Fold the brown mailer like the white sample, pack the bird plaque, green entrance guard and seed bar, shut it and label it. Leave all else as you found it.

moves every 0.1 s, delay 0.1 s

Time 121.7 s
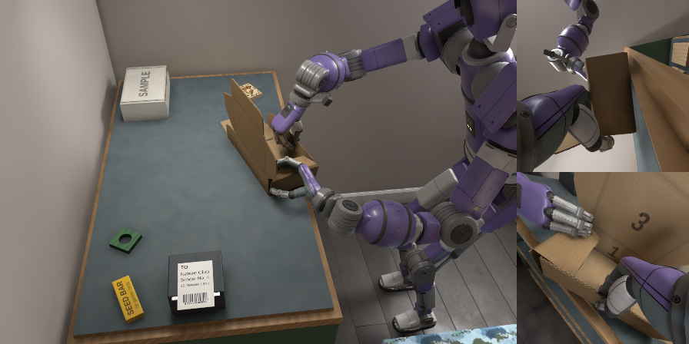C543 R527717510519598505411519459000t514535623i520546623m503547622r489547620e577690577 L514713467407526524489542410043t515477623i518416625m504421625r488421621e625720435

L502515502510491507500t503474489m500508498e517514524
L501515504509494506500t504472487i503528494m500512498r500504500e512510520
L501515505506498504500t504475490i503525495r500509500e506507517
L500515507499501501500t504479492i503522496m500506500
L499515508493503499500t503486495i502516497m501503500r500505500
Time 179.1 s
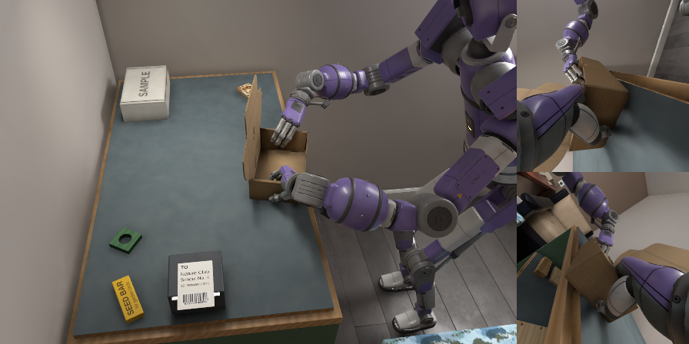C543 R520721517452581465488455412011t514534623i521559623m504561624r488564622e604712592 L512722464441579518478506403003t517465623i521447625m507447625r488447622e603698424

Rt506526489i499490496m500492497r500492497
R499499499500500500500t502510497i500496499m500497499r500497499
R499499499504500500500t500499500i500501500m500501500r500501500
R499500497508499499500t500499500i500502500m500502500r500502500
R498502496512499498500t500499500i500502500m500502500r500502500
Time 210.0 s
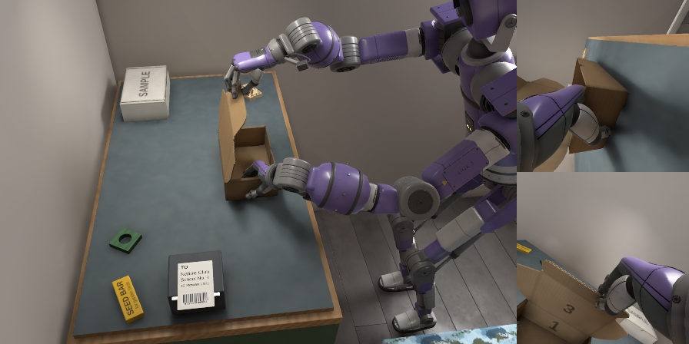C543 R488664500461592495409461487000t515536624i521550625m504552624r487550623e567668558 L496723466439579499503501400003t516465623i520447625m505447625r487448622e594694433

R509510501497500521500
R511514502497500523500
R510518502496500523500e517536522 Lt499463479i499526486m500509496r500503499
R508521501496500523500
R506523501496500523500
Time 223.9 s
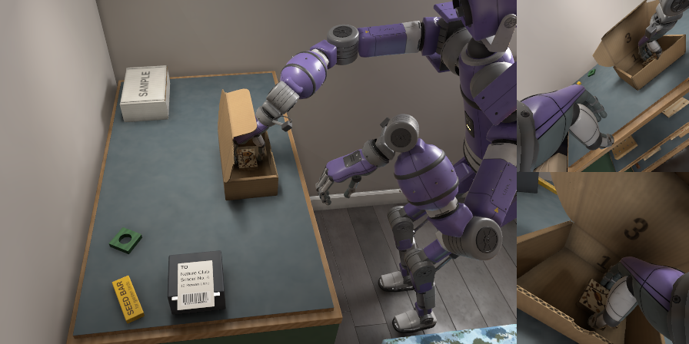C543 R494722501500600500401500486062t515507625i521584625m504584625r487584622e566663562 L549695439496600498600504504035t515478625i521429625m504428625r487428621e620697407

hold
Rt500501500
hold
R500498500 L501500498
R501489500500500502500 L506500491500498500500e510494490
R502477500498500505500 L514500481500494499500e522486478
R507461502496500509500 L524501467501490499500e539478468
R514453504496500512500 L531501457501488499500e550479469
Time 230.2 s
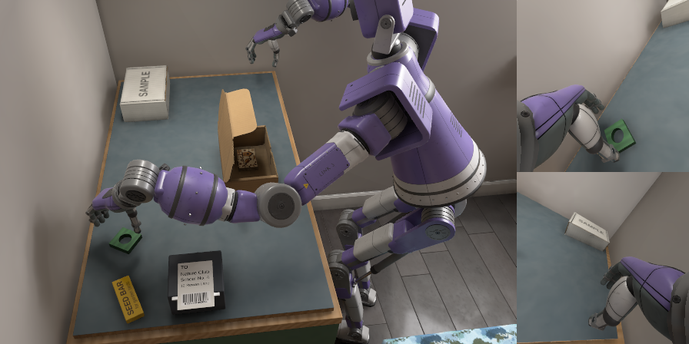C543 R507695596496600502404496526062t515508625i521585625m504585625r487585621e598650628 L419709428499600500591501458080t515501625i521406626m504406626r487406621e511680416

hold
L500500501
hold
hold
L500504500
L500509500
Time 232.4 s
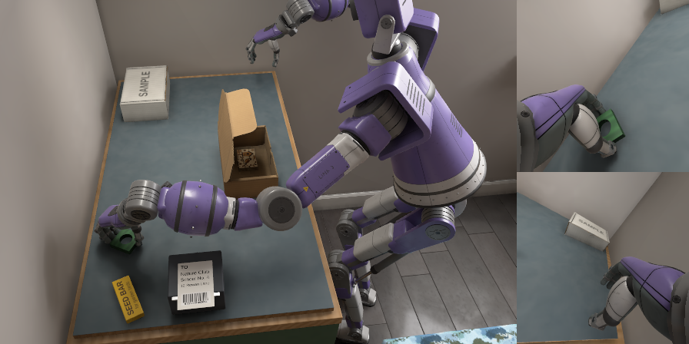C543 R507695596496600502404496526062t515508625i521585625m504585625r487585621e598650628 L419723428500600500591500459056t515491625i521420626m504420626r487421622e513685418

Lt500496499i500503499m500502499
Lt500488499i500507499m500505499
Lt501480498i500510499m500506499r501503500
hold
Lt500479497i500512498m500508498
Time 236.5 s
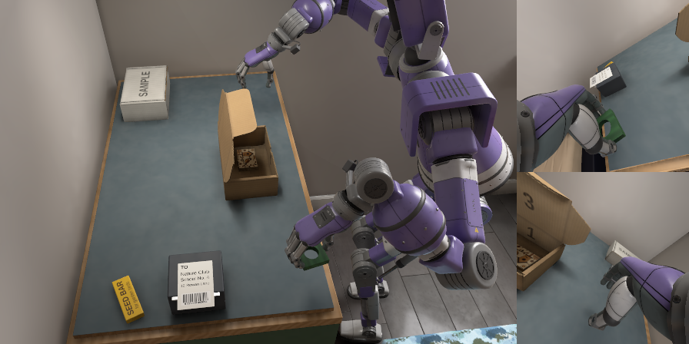C543 R501695558496600501401496490062t515508625i521585625m504585625r487585621e575650620 L533695395500600500594500533053t516490624i521422625m504422626r488423621e608694385

B486496537
B491498522
hold
hold
hold
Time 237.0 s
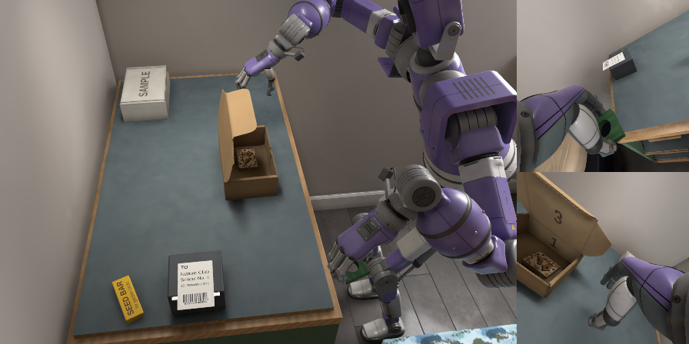C543 R501695547496600500402496481062t515508625i521585625m504585625r487585621e568650616 L549695388500600500591500542053t516490624i521422625m504422626r488423621e629694386

hold
hold
L492500506500501500500
L481501514500502501500
L468501524500503502500
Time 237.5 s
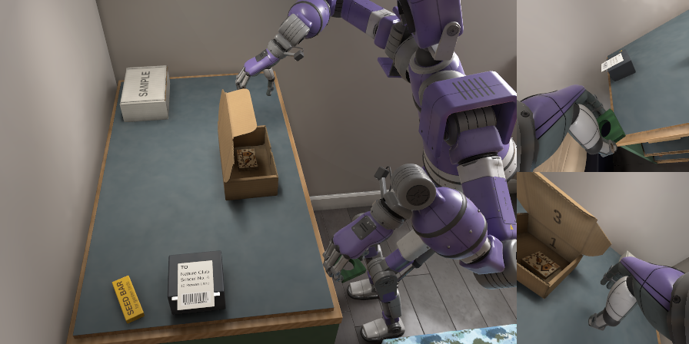C543 R501695547496600500402496481062t515508625i521585625m504585625r487585621e568650616 L546695390500600500591500541053t516490624i521422625m504422626r488423621e627693385

L460501532500504502500
L459501538501504503500e463478490
L462502543501504503500t499478497i500511499m501508498r499501500e455496501
L464502550501504503500e447512512
L468501554501505503500e446520521
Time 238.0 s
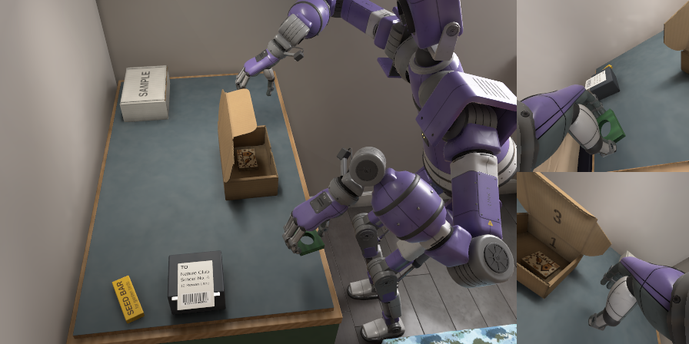C543 R501695547496600500402496481062t515508625i521585625m504585625r487585621e568650616 L526696409496600500594503535053t515489624i521422625m505422626r487422621e610683381

L474501556501505503500
L478501557500505503500
L481502557500505503500
L482502558501505503500
L482502557501505503500
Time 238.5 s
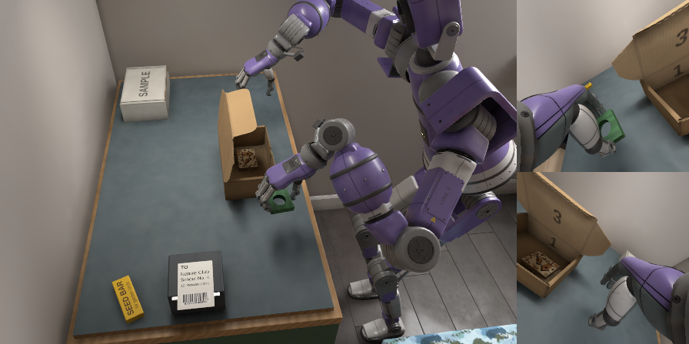C543 R501695547496600500402496481062t515508625i521585625m504585625r487585621e568650616 L513697440492600501596508526053t515489624i521422625m505422626r487422621e583693396

L482502558501505504500
L482502558500505504500
L482502556500505503500
L481507550500505501500t501479497
L481513539500504499500e484499527
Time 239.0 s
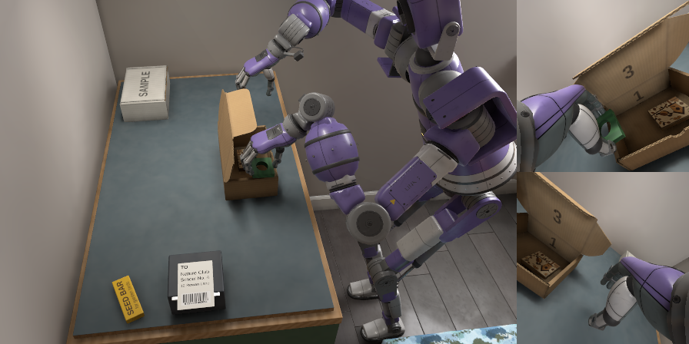C543 R501695547496600500402496481062t515508625i521585625m504585625r487585621e568650616 L503698471486599502598513517053t515489624i521422625m505422626r487422621e564696417

L484516523500503497500
L487516510500501497500
L493510502500500498500
hold
hold
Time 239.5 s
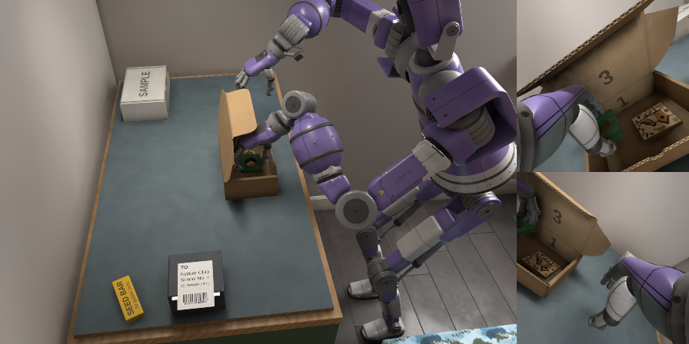C543 R501695547496600500402496481062t515508625i521585625m504585625r487585621e568650616 L497705480491600502599509514053t515489624i521422625m505422626r487422621e559696426

hold
hold
L500510500499500497500
L499521500498501493500
L499532500499501493500t502479497i499511498m500509497r501502500
L499537499499500496500
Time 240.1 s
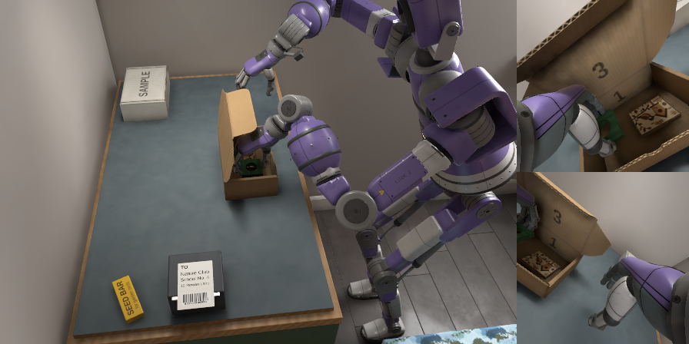C543 R501695547496600500402496481062t515508625i521585625m504585625r487585621e568650616 L497711480497600501599503513053t515489624i521422625m505422626r487422621e560697427

L500529499
L501516500
L500506500
hold
hold
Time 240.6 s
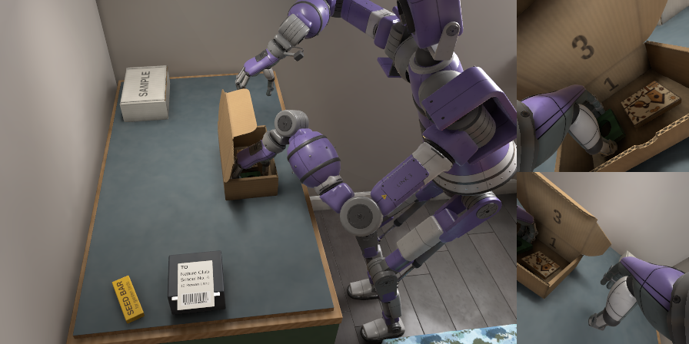C543 R501695547496600500402496481062t515508625i521585625m504585625r487585621e568650616 L497722480499600500599501513053t516490624i521422625m505422625r487423621e563702427

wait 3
L500499500
Lt499478497i500511499m500508498
hold
hold
Lt500489499i500506499m500504499r500501500
Lt501500500i500500499m500501500r500501500
Lt501501500i500499500m500499500r500499500
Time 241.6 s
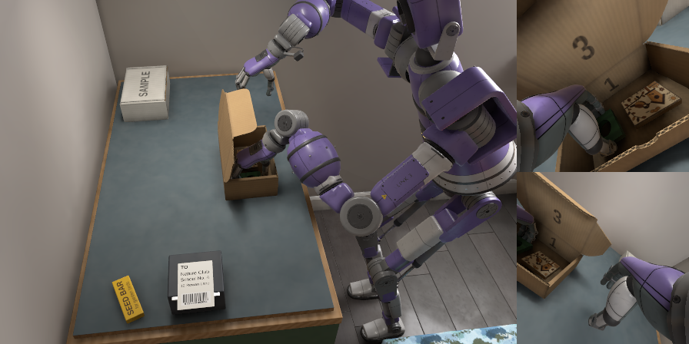C543 R501695547496600500402496481062t515508625i521585625m504585625r487585621e568650616 L497722480499600500599501513053t516490624i521422625m505422625r487423621e563702427

Lt500501500i500498500m500498500r500498500
Lt500501500i500498500m500498500r500497500
Lt500502500i500497500m500497500r500497500
Lt500503500i500497500m500497500r500496500
Lt499500500i500496500m500495500r500494500
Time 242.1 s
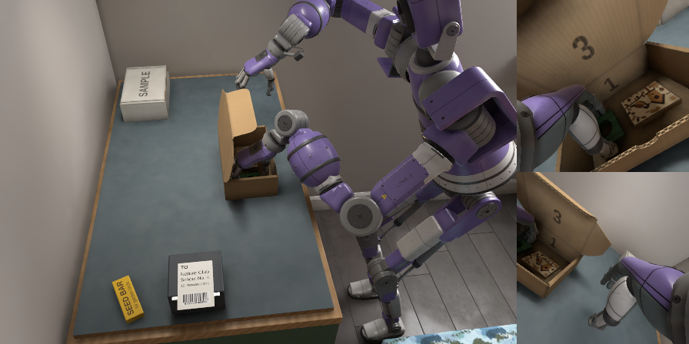C543 R501695547496600500402496481062t515508625i521585625m504585625r487585621e568650616 L497722480499600500599501513059t516493624i521419625m504419625r487420621e563702427

hold
Lt499498500
hold
hold
L500489500501500501500
L501476500501500503500e494491497
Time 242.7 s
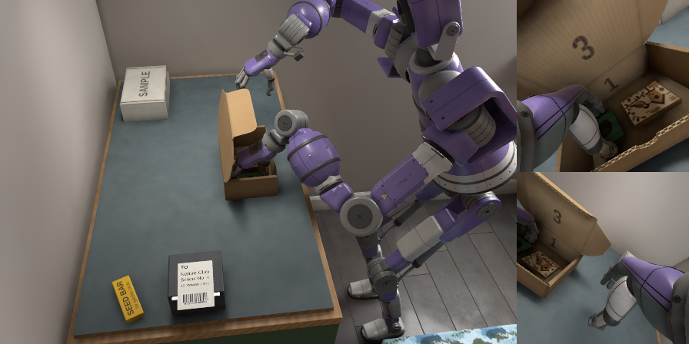C543 R501695547496600500402496481062t515508625i521585625m504585625r487585621e568650616 L497722480499600500599501513063t515492624i521415625m504414625r487414621e563702427

L506461501501500506500e492488496
L512454499502500507500e492488495
L519459491502500506500e498491490
L524469479501499503500e505494483
L523483463500498500500e514496472
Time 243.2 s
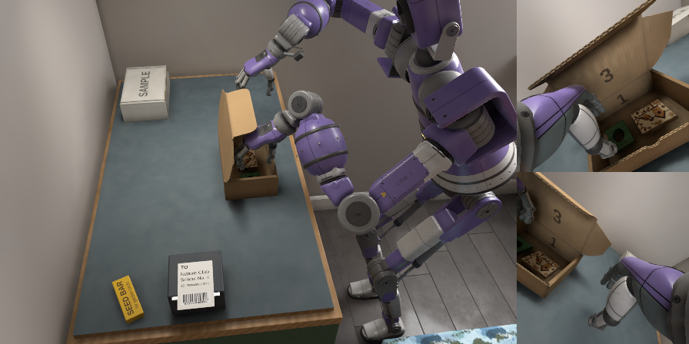C543 R501695547496600500402496481062t515508625i521585625m504585625r487585621e568650616 L501702478489599503599510514063t515492624i521415625m504414625r487414621e561697423

L519493449499497498500e522495461
L517497441499497497500e529487450
L516497440500497496500e534484450
L516497439500497496500e539485455
L516497440499497496500
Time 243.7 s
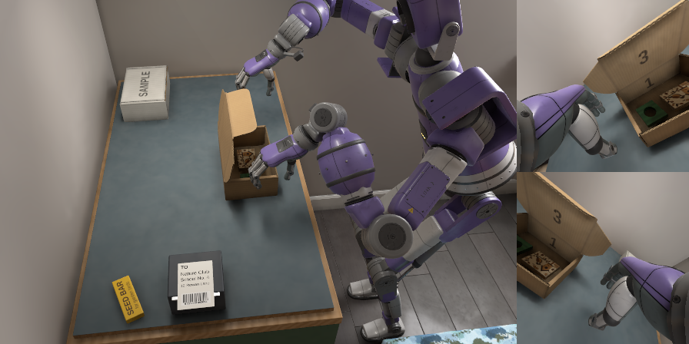C543 R501695547496600500402496481062t515508625i521585625m504585625r487585621e568650616 L512697452492600502598508518063t515492624i521415625m504414625r487414621e574692402

L517498441499497497500
L518498443499497497500
L522498444499497497500
L524498448500498497500
L522498459499498498500
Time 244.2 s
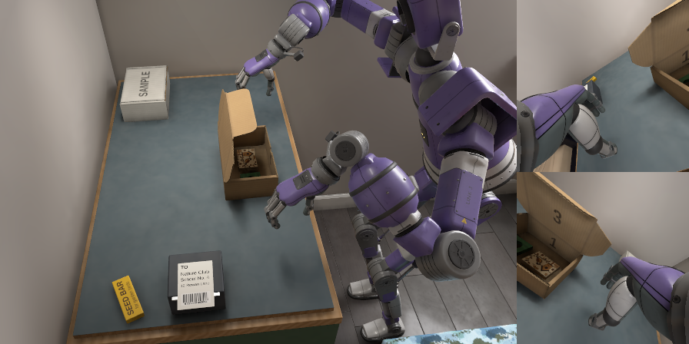C543 R501695547496600500402496481062t515508625i521585625m504585625r487585621e568650616 L522696420497600501597502523063t515492624i521415625m504414625r487414621e599683383

L515498474
L507499487500499499500
hold
hold
hold
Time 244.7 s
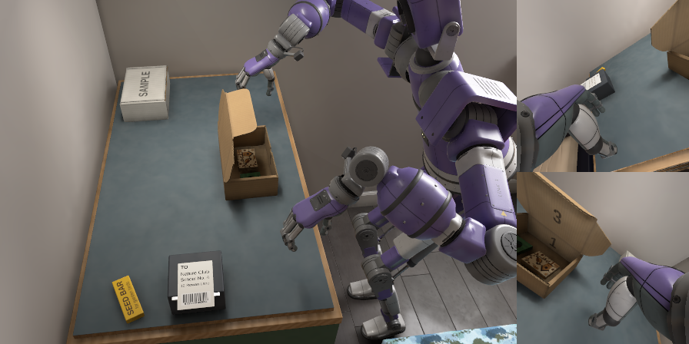C543 R501695547496600500402496481062t515508625i521585625m504585625r487585621e568650616 L529695407500600500597500525063t515492624i521415625m504414625r487414621e614673377

B501500499
B505501491
B513503475
B522504458
B529505445
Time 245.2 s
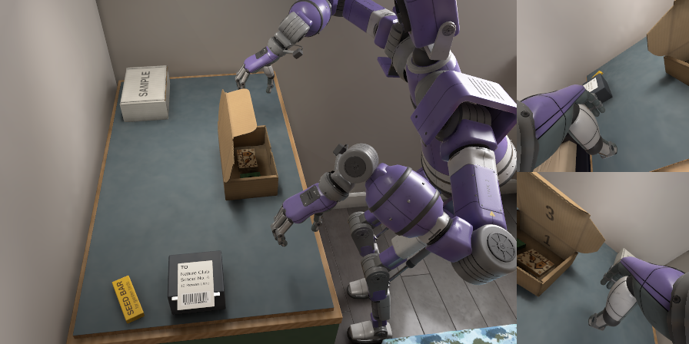C543 R500695553495600501401495486062t515508625i521585625m504585625r487585621e570650617 L521695411499600500598501521063t515492624i521415625m504414625r487414621e607673377

B534505437
B536505433
B533505437
B529504444
B523504455
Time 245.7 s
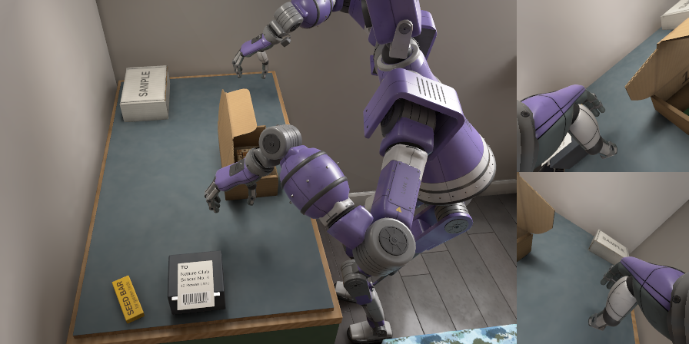C543 R497695578496600501401496510062t515508625i521585625m504585625r487585621e580650624 L484695436500600500600500497063t515492624i521415625m504414625r487414621e562673381

B515503471
B507501487
hold
hold
hold
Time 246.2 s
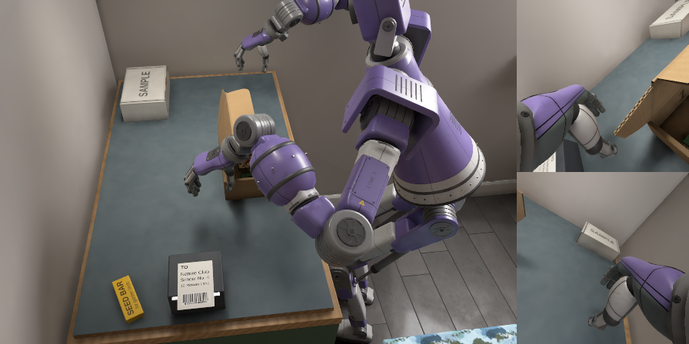C543 R498695586496600502401496517062t515508625i521585625m504585625r487585621e585650626 L475695445500600500599500490063t515492624i521415625m504414625r487414621e543673387

hold
hold
hold
hold
L494500492500498501500
L486501483500495502500
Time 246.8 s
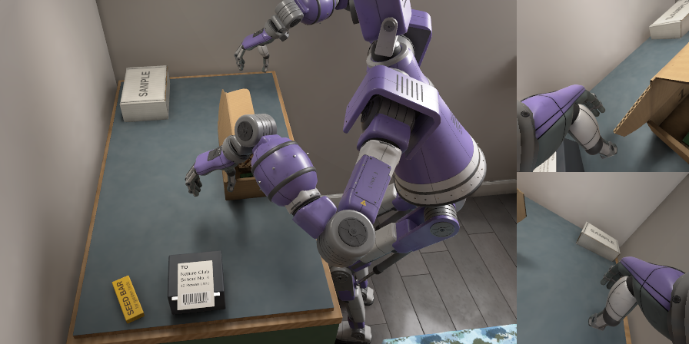C543 R498695586496600502401496517062t515508625i521585625m504585625r487585621e585650626 L475695445500600500599500490063t515492624i521415625m504414625r487414621e544673387

L477502470499491503500
L469502461499489505500
L465502456499487506500
L465503455499486506500
L464503455499486506500
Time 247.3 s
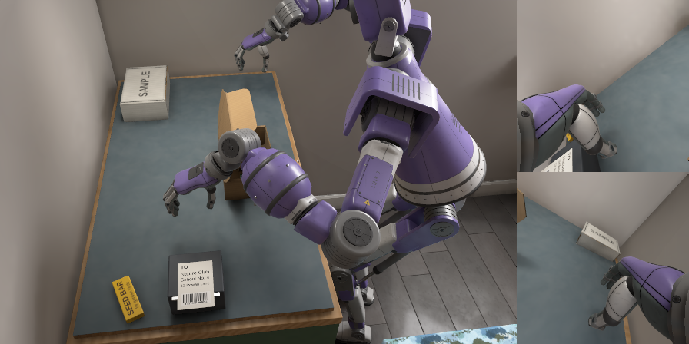C543 R498695586496600502401496517062t515508625i521585625m504585625r487585621e585650626 L461696428493600499600507507063t515492624i521415625m504414625r487414621e546672385

L463502454499487506500
L463502454498487506500
L463503454498486506500
L463503455499486506500
L465505457499487504500
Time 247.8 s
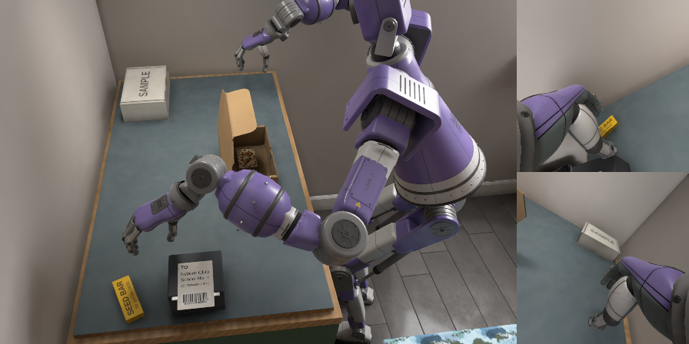C543 R498695586496600502401496517062t515508625i521585625m504585625r487585621e585650626 L441697403484599495594517531063t515492624i521415625m504414625r487414621e540676389

L471514465501489498500
L476523473504492492500
L486525486505496488500
L493523496505498488500
L498513501503500493500
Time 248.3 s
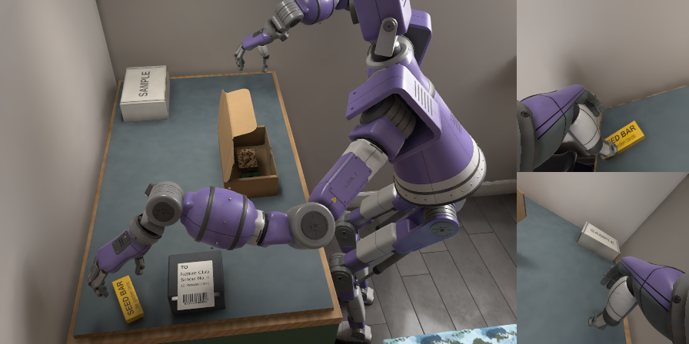C543 R498695586496600502401496517062t515508625i521585625m504585625r487585621e585650626 L428706386494600497588507547063t515492624i521415625m504414625r487414621e525679401

hold
L500500500500500500500
hold
hold
L500504500
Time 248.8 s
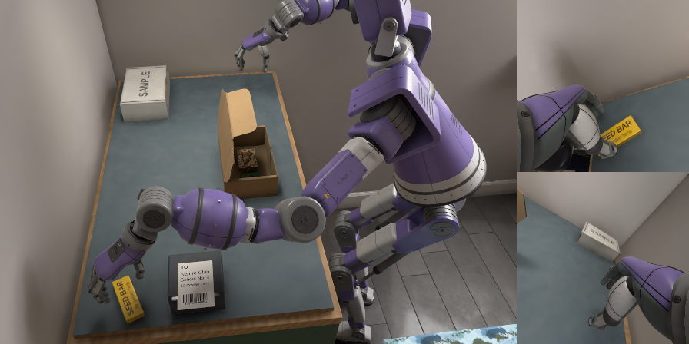C543 R498695586496600502401496517062t515508625i521585625m504585625r487585621e585650626 L428709387500600500588500547063t515492624i521415625m504414625r487414621e522678403

L501509500500501500500
L501516500500502500500
L501521500500502500500
L501523500
L501521500500501500500
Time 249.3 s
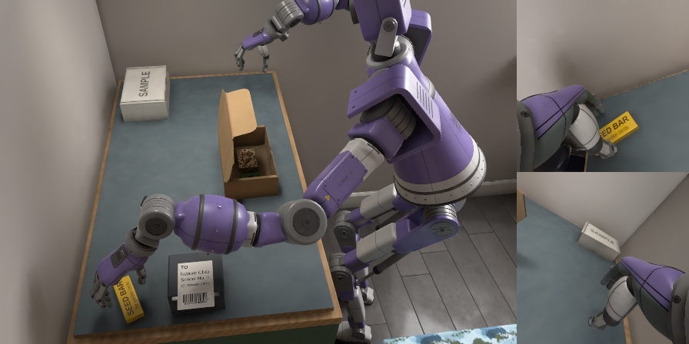C543 R498695586496600502401496517062t515508625i521585625m504585625r487585621e585650626 L428716387500600500589500545063t515492624i521415625m504414625r487414621e523680403

L500516500
L500510500
hold
hold
hold
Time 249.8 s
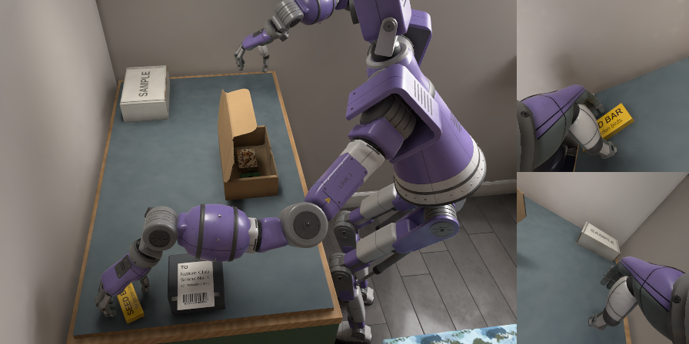C543 R498695586496600502401496517062t515508625i521585625m504585625r487585621e585650626 L428723387500600500589500545063t515492624i521415625m504414625r487414621e524683404

Lt500494500i500507500m500506500r500506500
Lt500488500i500512500m500511500r500512500
Lt500488500i500512500m500512500r500512500
Lt500489500i500511500m500512500r500511500
Lt500492500i500504500m500505500r500505500
Lt500501500i499500500m499500500r500505500
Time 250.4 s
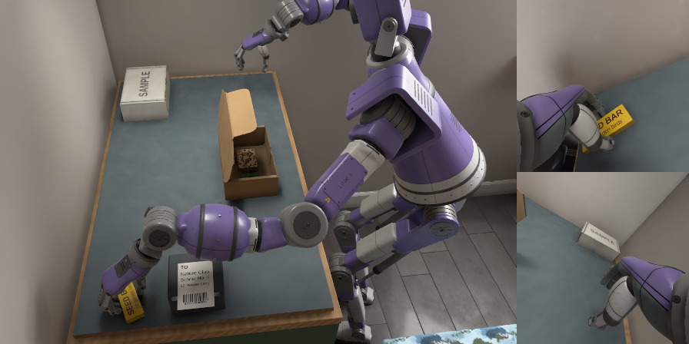C543 R498695586496600502401496517062t515508625i521585625m504585625r487585621e585650626 L428723387500600500589500545038t515480625i521428625m504428626r487428621e524683404

Lt500493498i500503499m500501499r500501500
Lt501485496i500508498m500504498r500501500
Lt501480495i500511498m500506498r500502500
hold
Lt500481496i500512498m500507499r501503499
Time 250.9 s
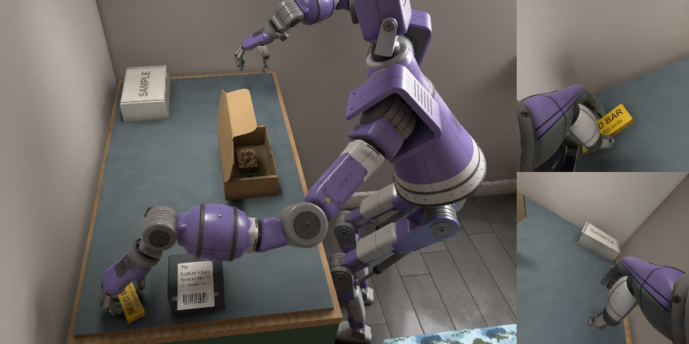C543 R498695586496600502401496517062t515508625i521585625m504585625r487585621e585650626 L428723387500600500589500545035t516479624i521428625m504429625r487429622e524683404

Lr501504499
hold
Lm500506498r500502499
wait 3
L500501500
hold
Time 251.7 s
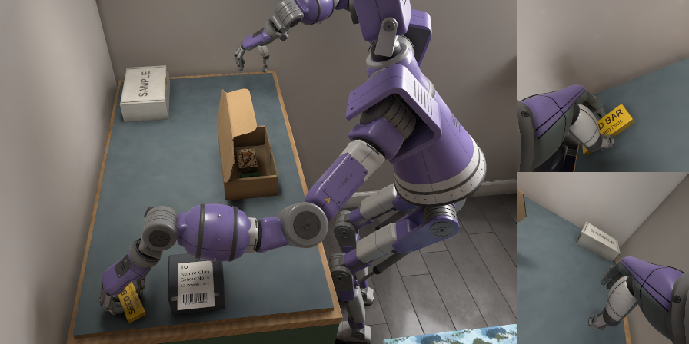C543 R498695586496600502401496517062t515508625i521585625m504585625r487585621e585650626 L428723387500600500589500545035t516479624i521429625m504430625r488430621e524683404

hold
L501490500499500503500
L502476501497500506500
L503459501495500510500
L505448502494501513500
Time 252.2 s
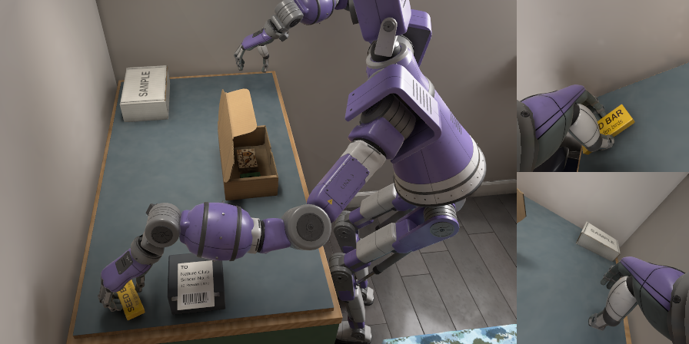C543 R498695586496600502401496517062t515508625i521585625m504585625r487585621e585650626 L428718387496600498589505545035t516479624i521429626m504430625r488430621e527683402

L515453508495502510500e524486476
L526465515497505506500
L536481521500507500500
L544492527502509495500e534482477
L550497531502510493500e533495484
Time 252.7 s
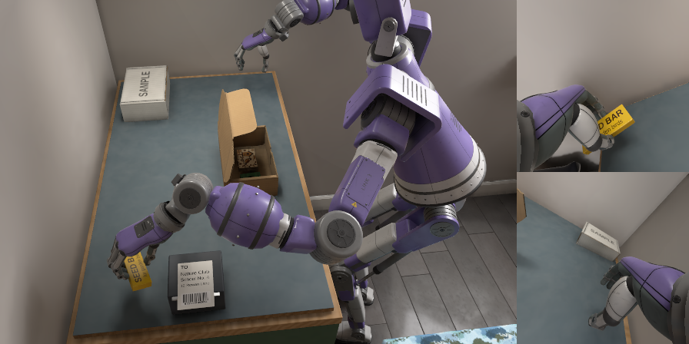C543 R498695586496600502401496517062t515508625i521585625m504585625r487585621e585650626 L438698392481598491590521538035t516479624i521429626m504430625r488430621e541675389

L551498532502510493500e529512493
L553498532502510493500
L554498531502510492500
L553499530502510492500e521518501
L552499530502510492500e518515502
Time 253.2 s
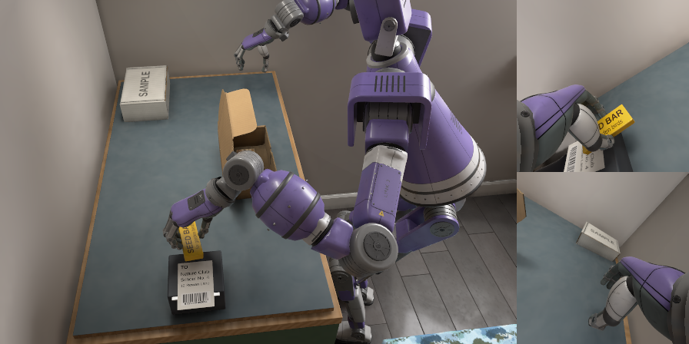C543 R498695586496600502401496517062t515508625i521585625m504585625r487585621e585650626 L466696410491600497597510521035t516479624i521429626m504430625r488430621e556681385

L541499524502508493500e513511502
L529499517502506495500e508507502
L517500509
L506500503501501498500
L501500500
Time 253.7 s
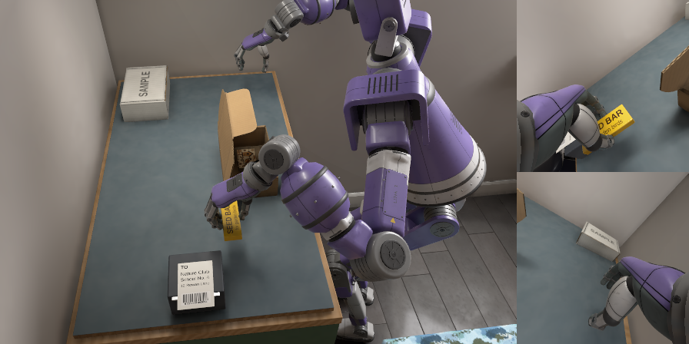C543 R498695586496600502401496517062t515508625i521585625m504585625r487585621e585650626 L486695421499600500600501508035t516479624i521429626m504430625r488430621e563687386

hold
hold
B495499507
B484497521
B472494539
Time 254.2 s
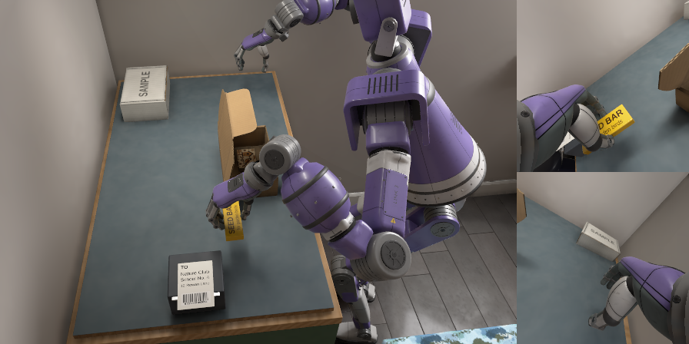C543 R497695585496600502401496516062t515508625i521585625m504585625r487585621e585650626 L487695420500600500600500509035t516479624i521429626m504430625r488430621e564687386

B463491552
B456489561
Lt499480495r500501500 B453488566
B455488564
B458490559
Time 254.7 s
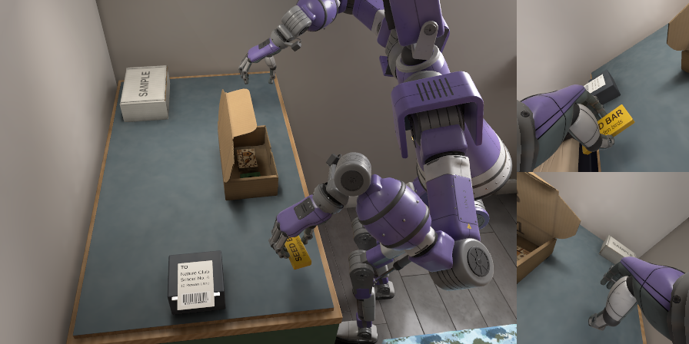C543 R504695564496600501400496497062t515508625i521585625m504585625r487585621e581650621 L526695400500600500596500528035t515479624i521429626m504430625r487430621e607687381

B466492547
B478495532
B492498513
hold
hold
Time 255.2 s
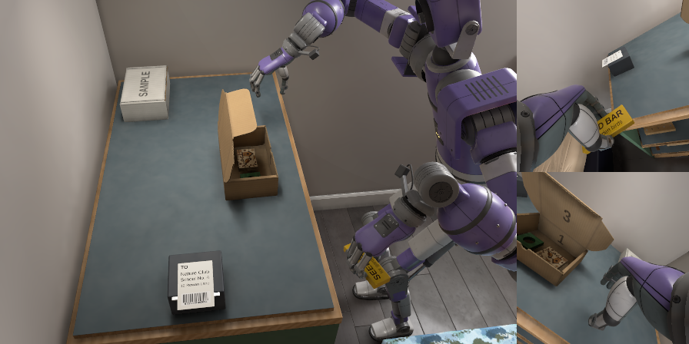C543 R512695549495600500402495481062t515508625i521585625m504585625r487585621e578650617 L558695390499600500591500542035t514479624i521430626m504430625r487429621e641687384

hold
hold
hold
Lt501480495i499512497m501506498r500503499
hold
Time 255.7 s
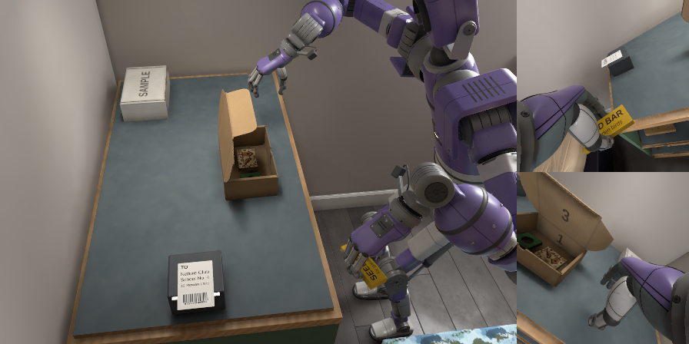C543 R510695549496600500402496482062t515508625i521585625m504585625r487585621e578650617 L556695390500600500591500542035t514479624i521429626m504430625r487429621e640687383

hold
L492500506
L481500513500501501500
L468500522500503502500
L461501528501504503500
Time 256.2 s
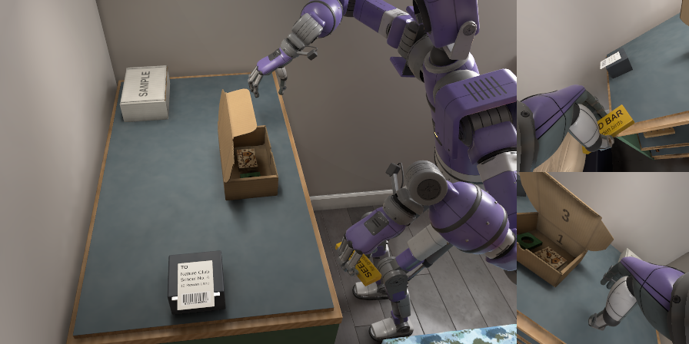C543 R510695549496600500402496482062t515508625i521585625m504585625r487585621e578650617 L553695393500600500591500541035t515479624i521430625m504430625r487430621e638683381

L468501525
L480500519501501502500e484463492
L486500515501501502500e485489498
L486500515501501502500t502480496r500502500e479515503
L485501516501501502500
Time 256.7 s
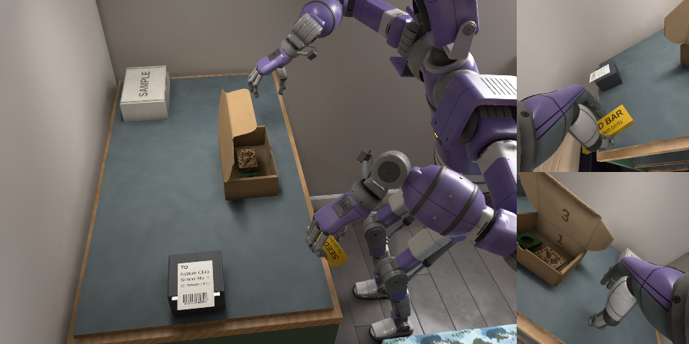C543 R510695549496600500402496482062t515508625i521585625m504585625r487585621e578650617 L538696404497600501593503538035t515479624i521430625m504430625r487430621e627664376

L483501525500502502500
L478501539500503502500e454534517
L475500551500504503500
L476500555501504503500
L479501557501504503500
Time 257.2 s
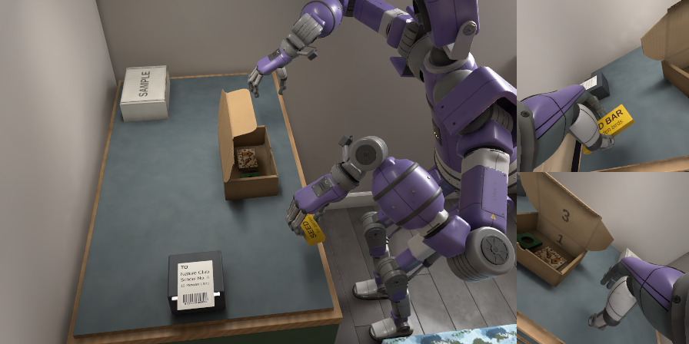C543 R510695549496600500402496482062t515508625i521585625m504585625r487585621e578650617 L528696422493600502594506534035t516479624i521430625m505430625r487430621e606681383

L482501556501504504500
L482501557501504504500
L481502556501504503500
L480502556501504503500e464506537
L479501555501504504500
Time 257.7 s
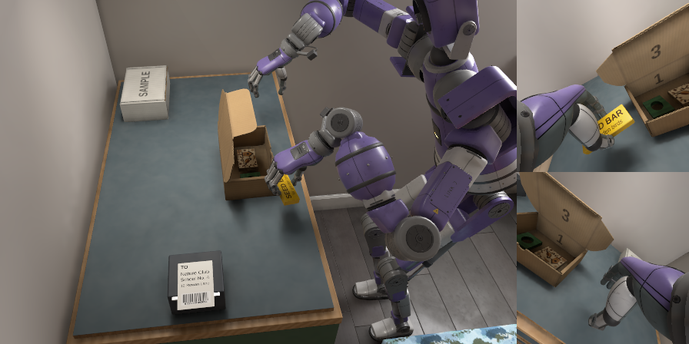C543 R510695549496600500402496482062t515508625i521585625m504585625r487585621e578650617 L517697453487599504596511527035t516479624i521430625m505430625r487430621e582691402

L479501555501504504500
L479502555501505504500
L479502555501505504500
L479501554501504504500e479496540
L478504551500504502500e481494539
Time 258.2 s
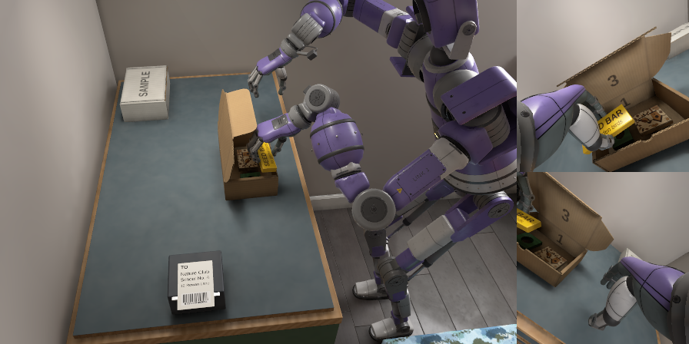C543 R510695549496600500402496482062t515508625i521585625m504585625r487585621e578650617 L505698483481598506597517519035t516479624i521430625m505430625r487430621e566692425

L478510543499504499500e485494536
L479515531499503496500e490494529
L484516514498501494500
L490513504498500494500
L495506500
